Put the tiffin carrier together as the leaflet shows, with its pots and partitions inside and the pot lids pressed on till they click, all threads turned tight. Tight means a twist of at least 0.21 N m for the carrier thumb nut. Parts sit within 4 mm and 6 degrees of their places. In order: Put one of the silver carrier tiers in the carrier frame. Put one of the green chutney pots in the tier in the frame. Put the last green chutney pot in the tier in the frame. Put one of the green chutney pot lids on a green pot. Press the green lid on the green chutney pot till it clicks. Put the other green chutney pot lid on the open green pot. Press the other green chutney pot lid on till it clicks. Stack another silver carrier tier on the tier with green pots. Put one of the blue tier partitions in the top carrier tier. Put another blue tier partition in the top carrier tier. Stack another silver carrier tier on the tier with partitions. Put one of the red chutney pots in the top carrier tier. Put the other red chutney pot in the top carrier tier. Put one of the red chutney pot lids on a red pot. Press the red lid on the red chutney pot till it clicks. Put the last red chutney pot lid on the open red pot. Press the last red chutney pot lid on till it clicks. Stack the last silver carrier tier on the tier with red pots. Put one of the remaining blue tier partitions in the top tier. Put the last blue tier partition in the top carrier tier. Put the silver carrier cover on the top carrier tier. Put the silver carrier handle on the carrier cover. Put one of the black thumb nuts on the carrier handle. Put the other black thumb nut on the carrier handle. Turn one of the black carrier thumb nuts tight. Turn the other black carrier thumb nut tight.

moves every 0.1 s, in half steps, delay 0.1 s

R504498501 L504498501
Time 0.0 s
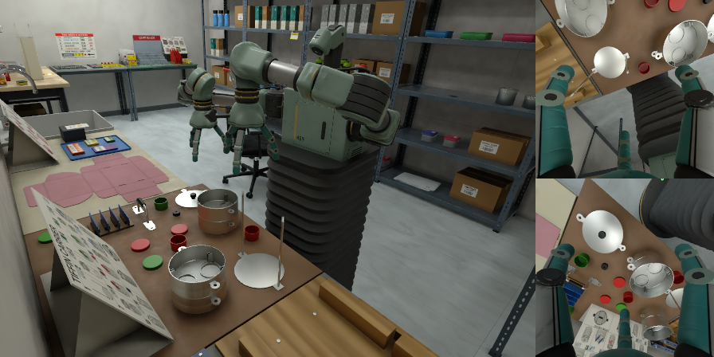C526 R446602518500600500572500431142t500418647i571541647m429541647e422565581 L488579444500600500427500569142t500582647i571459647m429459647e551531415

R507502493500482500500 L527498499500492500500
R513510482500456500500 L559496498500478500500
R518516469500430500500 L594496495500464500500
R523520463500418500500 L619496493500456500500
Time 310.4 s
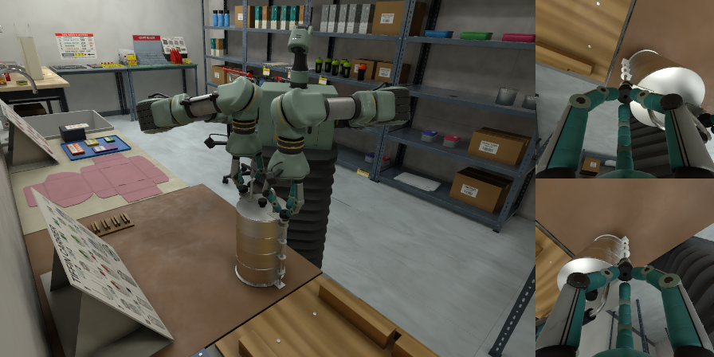C526 R486598446500600500525500597019t500483647i515510647m485509647e423556470 L514598415500600500403500474019t500517646i516492646m484490647e577542447

R502504502500390500500 L502504502500390500500
R502510502500446500500 L502510502500446500500
R502508502500528500500 L504510503500526500500
R502504502498594500500e506532491 L504506503500592500500
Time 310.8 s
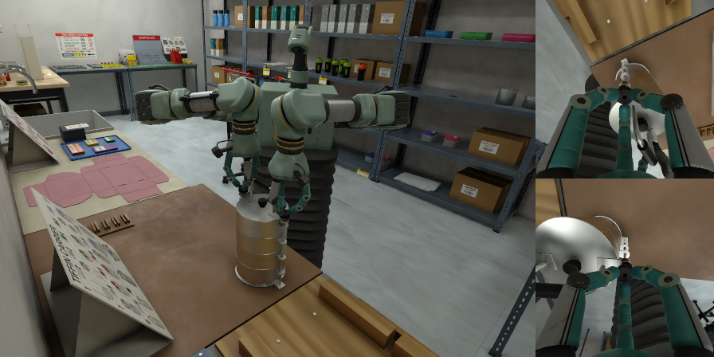C526 R486599446500600500469500595019t500483647i515509647m485509647e422553471 L514599415500600500433500426019t500517646i515492646m485491646e577543447

R502502502500638500500 L504504501498638500500t500500501m500500501
R502502502500656500500i499500500 L502504500500656500500
R502502500500662500500 L502504500500662500500i501500500m501498501
R504502503500656500500 L504504501500654500500t500501500m501498501
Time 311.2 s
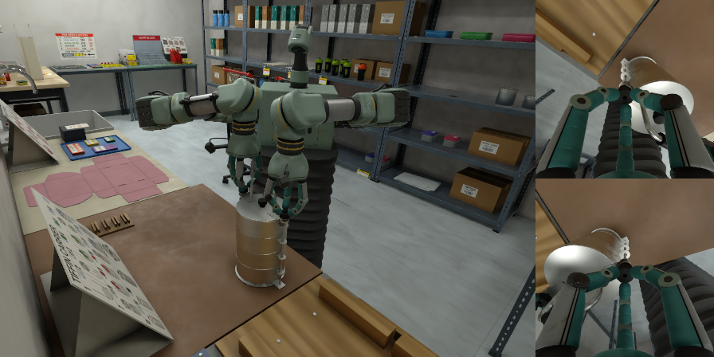C526 R486599446500600500538500593019t500483647i516509647m485509647e423559469 L514599415500600500401500486018t500517647i515491646m484493646e577541447

R504496503500614500500 L504498501498614500500m501497501
R502490502502556500500m500499500 L504492501498558500500
R502488502502476500500 L502490500500476500500
R504490503500410500500i499500499e497480504 L502492500500410500500m501497501e498514498
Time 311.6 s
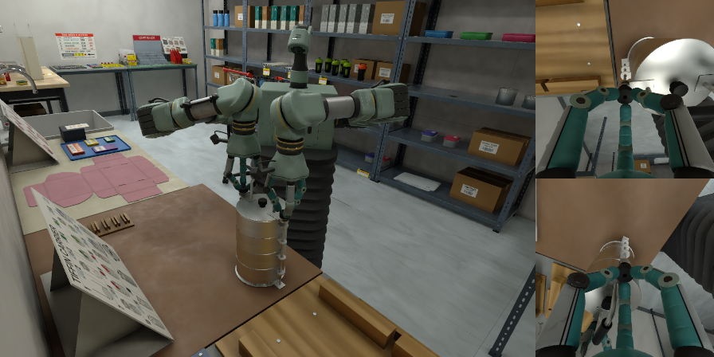C526 R486598446500600500582500557019t500483647i515509647m485509647e424561469 L514598414500600500410500543020t500518647i515491646m485491647e576539448

R504494503500364500500e497472506 L502494502500364500500m500500501
R503496505500346500500 L503496505500346500500m500501500
R502496502500340500500i501500500m500501500 L503498505500340500500t500499500
R502498502500348500500 L503498505500348500500m500501499
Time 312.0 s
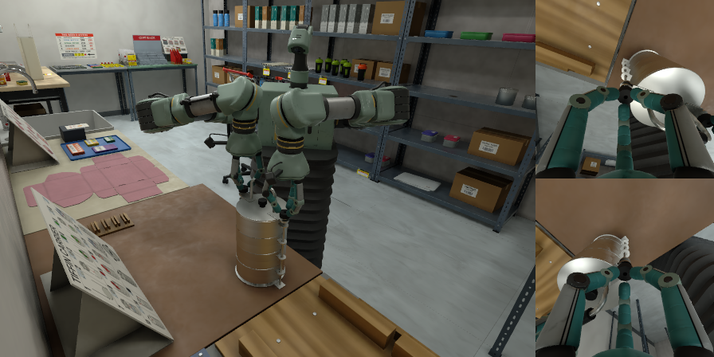C526 R486598446500600500525500597018t500483647i514509646m485508647e423556470 L514598414500600500404500474020t500518647i516491646m485490647e577542447

R502504502500390500500 L501504504500390500500
R502510502500448500500 L502510502500446500500
R502510502500528500500 L502510502500528500500
R502506502498594500500 L504506503498592500500
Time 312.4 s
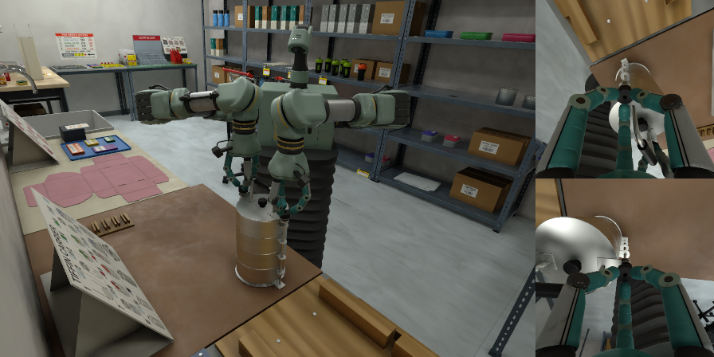C526 R486599446500600500469500595019t500483647i515508646m485509647e422553471 L514599415500600500433500426019t500517647i516491646m485491646e577543447

R502504502498638500500i500501501e506542489 L504504501498638500500i499500500
R504504503500656500500m500499500 L504504501500656500500
R504502501500662500500m499498500 L504504501500662500500
R504500501502654500500 L504502501500654500500m500498501
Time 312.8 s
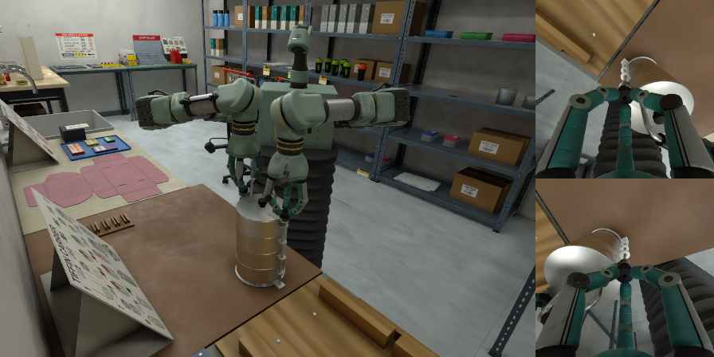C526 R486599446500600500538500593019t500483647i515508646m486510647e423559469 L514599415500600500401500487019t500517647i515491646m485493646e577541447

R502496500500614500500 L504496501500614500500
R502490502500556500500i499501501m499498500 L504492501500556500500
R502488502500476500500m499498500 L504490501500476500500m500497501e496506499
R504490503500410500500 L504492503500408500500t500500499m500498501e499516496
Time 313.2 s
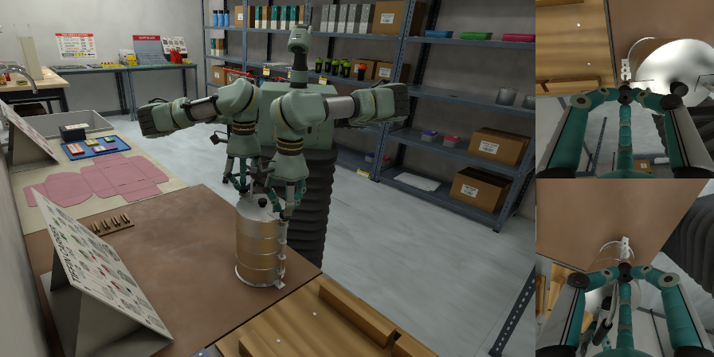C526 R486599446500600500582500557019t500483647i516509647m485509647e424561469 L514599414500600500410500543019t500518647i515491646m485491647e576539448

R504494503500364500500 L503494505500364500500m500499500
R504496503500346500500i500499499m501501500 L501496504500346500500m500501500
R502496502500342500500e497468508 L501498504500342500500
R502496502500348500500 L502498502498348500500
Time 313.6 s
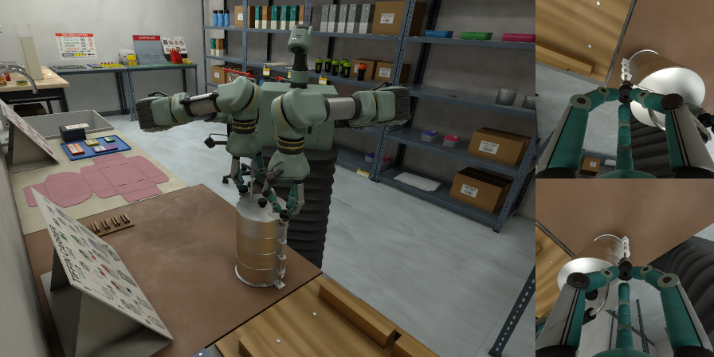C526 R486598446500600500525500597019t500483647i515509647m485508646e423555470 L514598414500600500404500474019t500518646i515491646m485490647e577542447

R502498502500390500500 L502498502500390500500t500500501
R502498502500438500500 L504498503500438500500
hold
hold
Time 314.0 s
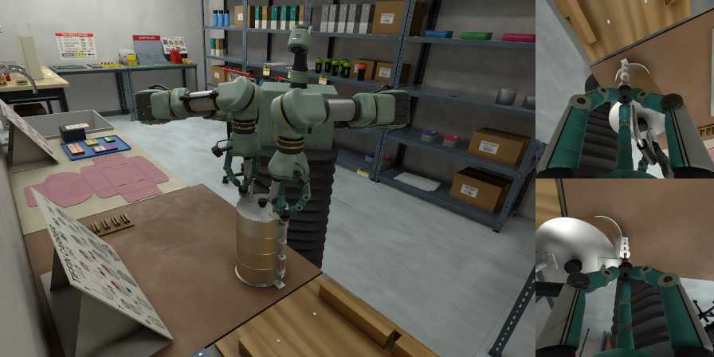C526 R486598446500600500467500594018t500483647i515508646m485509646e422552471 L514598414500600500435500424019t500518647i515491646m485491647e577543447

hold
hold
R503504505 L502504502
R503510505498508500500 L502508502500508500500
R502510502500550500500 L502510502500550500500
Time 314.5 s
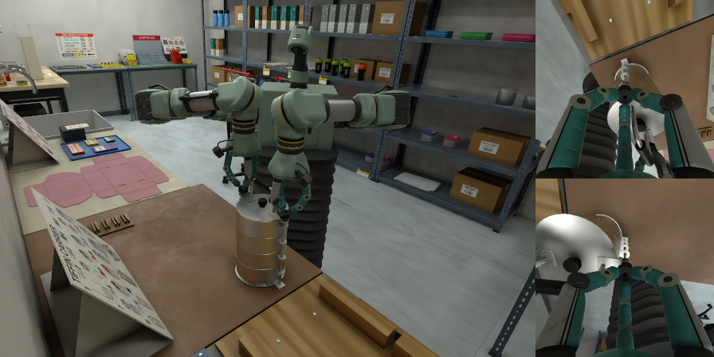C526 R486599447500600500467500594018t500483647i515508646m485509646e422553471 L514598414500600500435500424019t500518647i515491646m485491647e577543447

R502506502500598500500 L502506502498598500500
R502504500500638500500 L502506500498638500500
R504504503500656500500i500502501 L502506500498656500500
R504504503500660500500i500503501e510544488 L504506501500660500500
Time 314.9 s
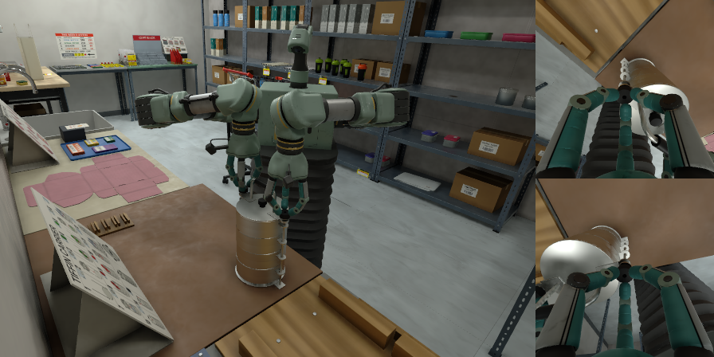C526 R486599446500600499528501596018t500483647i515507646m485509646e423557470 L514599415500600500403500476018t500518647i514490646m485493646e577541447

R504502503502654500500m499499500 L504504501500654500500i501501501m500497501
R504496501502612500500i500504501 L504498501500612500500m500496501
R502490500502556500500i500504502 L502492500500556500500
R502490500500474500500i500504502 L502492500500474500500i502501500m500496501
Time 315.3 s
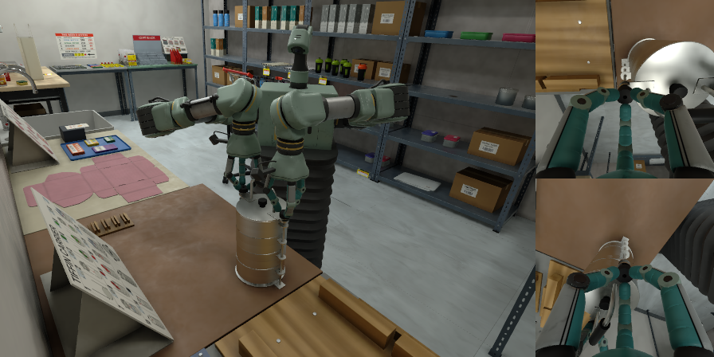C526 R486599446500600500582500557019t500483647i516508647m485509647e424561468 L514599414500600500410500543019t500518647i514491647m485491647e576539448

R504492503500408500500i500503501 L502492502500408500500m500499500
R503494505500364500500i499500500e495470507 L503494505500364500500m500501500e499518494
R503496505500346500500i500498499 L503496505498346500500i500499500
R501496504500342500500 L503496505500342500500
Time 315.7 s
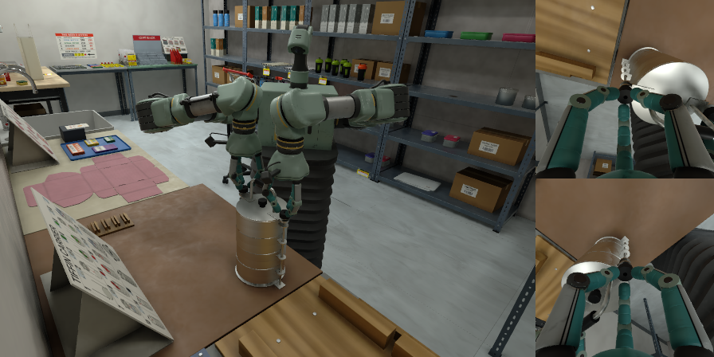C526 R486598446500600500536500593019t500483647i515510647m484508647e423557470 L514598414500600500401500485020t500518647i516492647m485490647e577541448

R502498502500348500500 L502500502500348500500m500501500
R502504502500390500500 L502504502500390500500
R502510502500446500500 L502510502500446500500
R502508502498528500500 L504510503500528500500
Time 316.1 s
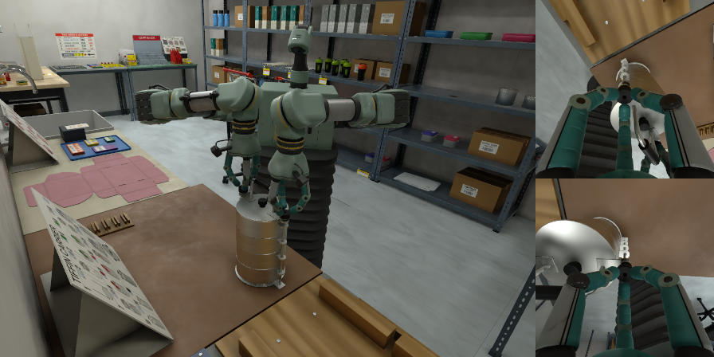C526 R486599446500600500469500595019t500483647i515509647m484508647e422552471 L514599414500600500433500426019t500518647i515491647m485491647e577543447

R502506502498594500500 L504506503500592500500
R502502502500638500500m500501500e506540489 L504506501498638500500
R502502500500656500500 L502504500498656500500
R502502500502662500500 L504504501498662500500m500497501
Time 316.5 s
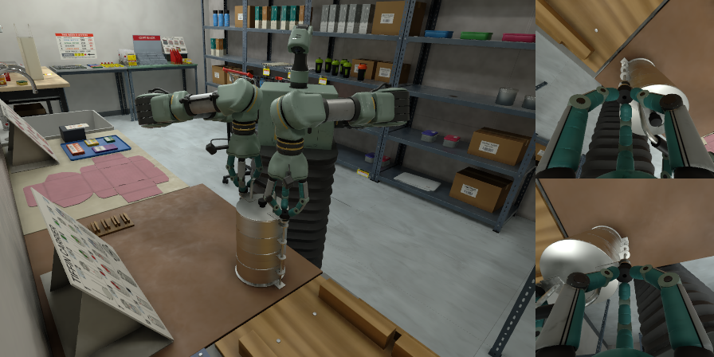C526 R486599446500600500527500596019t500483647i515508646m485509646e423557470 L514599415500600500403500476019t500518647i515491647m485494646e577541447

R502502502500656500500 L502504500500654500500i500501500m500496501
R504496503500614500500i500501501 L504498501500614500500
R504490503500556500500m500499501 L502492498500556500500m500495502
R502488502502476500500i499502500 L504490499500476500500e498510498
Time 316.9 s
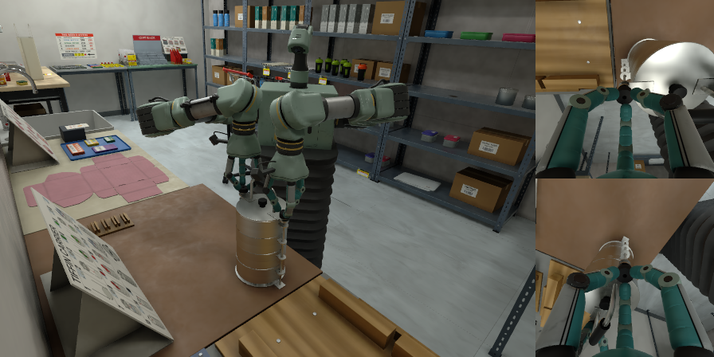C526 R486599446500600500582500557020t500483647i516508647m485509647e424561469 L514599415500600500409500542019t500518647i515491647m485493646e576539448

R502490502500410500500 L504492501500410500500m500495502e499514496
R502494502500364500500i499500500 L503494505500364500500m500500499
R503496505500346500500i500499500e492470509 L503496505498346500500m500502499
R503496505500340500500m500500499 L501498504498340500500
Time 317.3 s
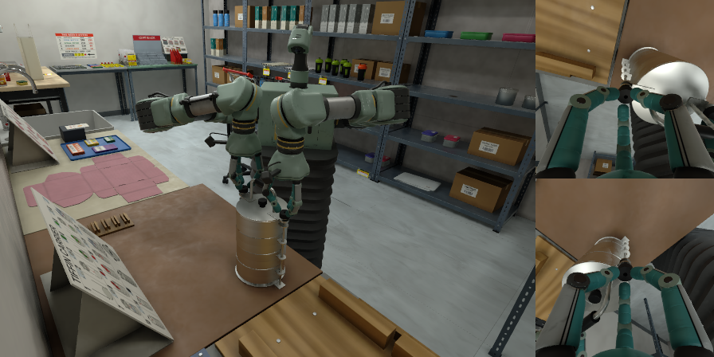C526 R486598446500600500536500593019t500483647i515509647m485509647e423556470 L514598414500600500401500484020t500518647i515492647m485490647e577541447

R502498502500348500500 L501500504500348500500
R502504502500390500500 L502504502500390500500m500501500
R502510500500448500500 L502510502500446500500
R502510502500528500500 L504510503500528500500
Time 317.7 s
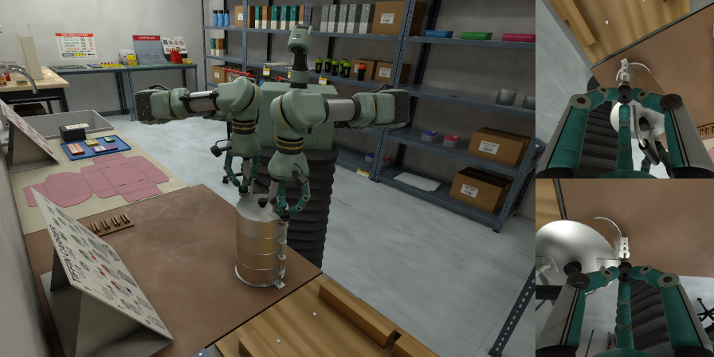C526 R486599446500600500469500595019t500483647i515509647m485508646e422553471 L514599414500600500433500426020t500518647i515492647m485491647e577543447

R502506502500594500500 L504506503500594500500
R502504502500638500500 L504504501500638500500
R504504501500656500500e508546487 L502504500500656500500
R504502501500662500500 L502504500500662500500t500499499m500498501
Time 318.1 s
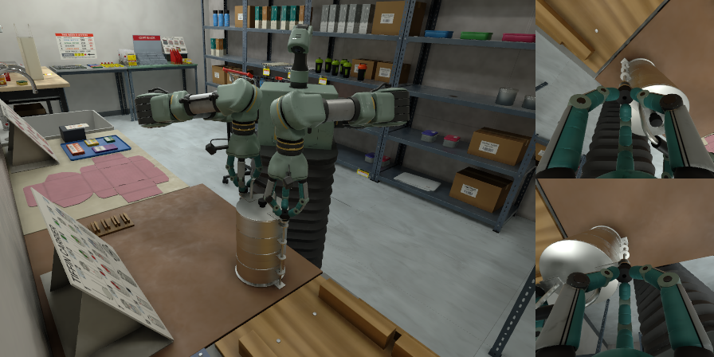C526 R486599447500600500527500596018t500483647i515507646m485509646e422556470 L514599415500600500403500476019t500518647i515491647m485493646e577541447

R504502501500654500500i500502501 L502502500500654500500m500497501
R504496501500614500500m500499501 L504496501500614500500
R504490501500556500500i500503501 L504492501500556502500
R504490503500476500500 L504490501500476502500m501496501
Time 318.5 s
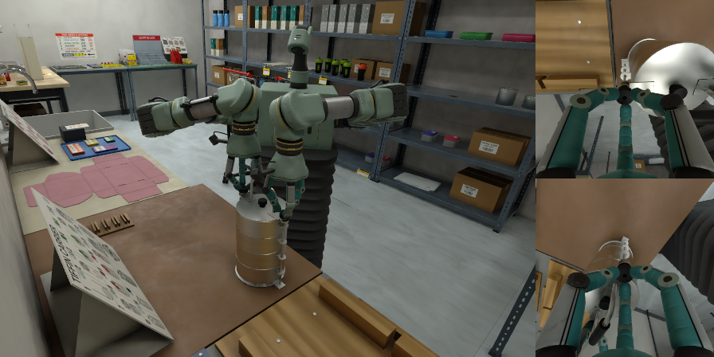C526 R486599446500600500582500557019t500483647i516509647m485509647e424561469 L514599414500600500410500543019t500518646i515492647m484492646e576539448

R502492502500410500500i500501500 L504492503500408500500e501512496
R501494504500364500500i500499500 L503494505500364500500m500499500
R501496504500346500500e497466508 L503496505500346500500m500502500
R501496504500342500500 L501496504498342500500
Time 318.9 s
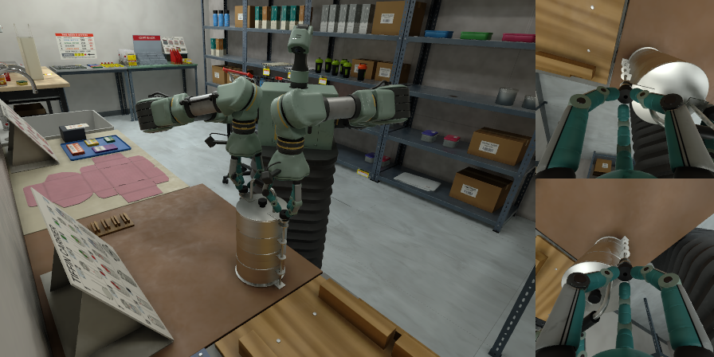C526 R486598446500600500536500593019t500483647i515509647m485509647e423556470 L514598414500600500401500484019t500517646i515492647m485490647e577541447

R504498503500348500500 L502498502500348500500
R502504500500390500500 L502504502500390498500
R502510502498446500500 L502510502500446500500
R502510502498528500500 L502510502500528500500
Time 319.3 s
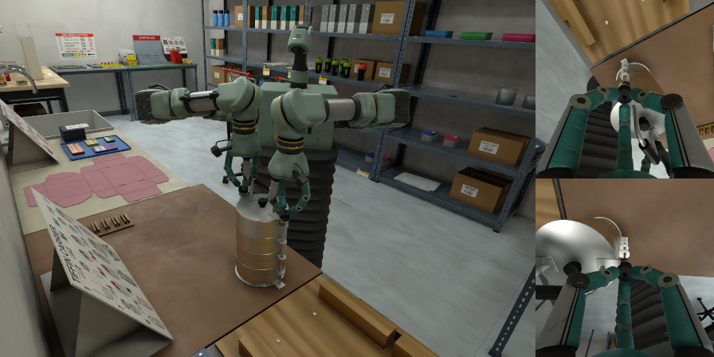C526 R486599446500600500469500595019t500483647i515509647m485508647e422552471 L514599414500600500433500426019t500517646i515492647m485491647e577543447

R502506502500594500500 L504508503500592500500
R502504502500638500500i500501500e508542487 L504506501500638500500
R502504500502656500500m500500499 L504506501500656500500m499498501
R502504500500662500500 L502506500498662500500m499497501
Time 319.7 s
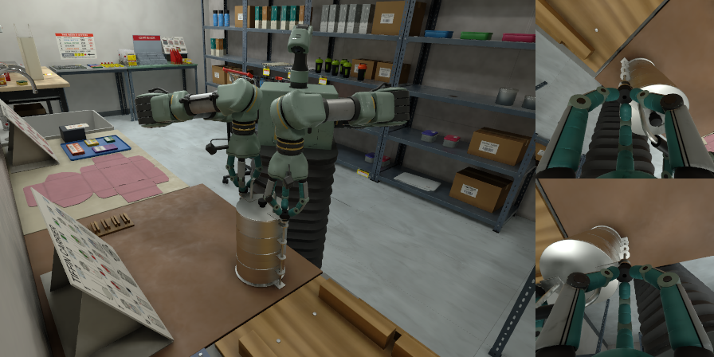C526 R486599446500600500527500596018t500483647i515507646m485509647e423557470 L514599415500600500403500475018t500517646i515491646m485494646e577541447

R504502503500656500500 L502504500498654500500m499496501
R504496503500614500500i500503500 L502498500500614500500
R504490503500556500500 L502492500500558500500m499495502
R502490500500476500500i499503500 L504492501500476500500
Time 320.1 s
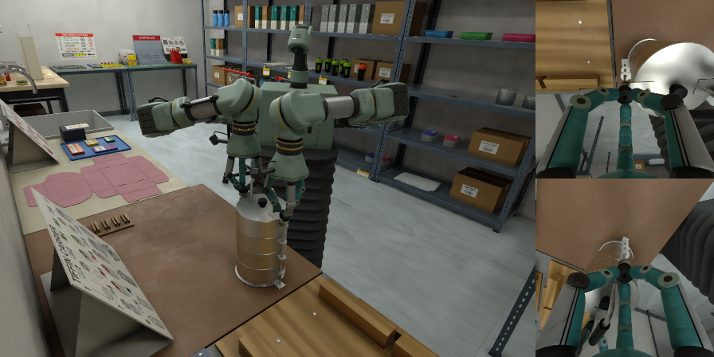C526 R486599446500600500582500557019t500483647i516509646m485509646e424561469 L514599414501600500410500543019t500517646i515491646m485491646e576539448

R504490503500418500500 L504490503500418502500e501512496
R503494505500414500500i500499500 L503494505500414502500m500501500
R503496505 L503496505500444500500
Lm501502499
